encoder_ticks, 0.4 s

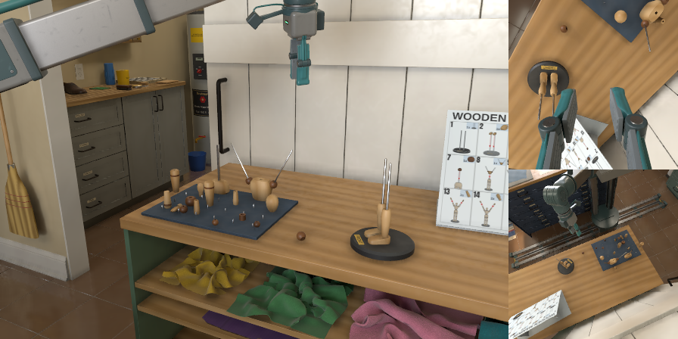R joints 43 108 174 184 11 -101 10, 664 -519 380, 21 7 -98, 75 63 20, 32. Torso joints 703. Base. Camera -230 -880 474, 84 45 -30, 46 -89 -2
2541,3274,174,184,2177,893,2160,32,703,0,0,2048

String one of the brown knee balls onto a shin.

2576,3213,169,179,2296,926,2328,32,703,0,0,2048
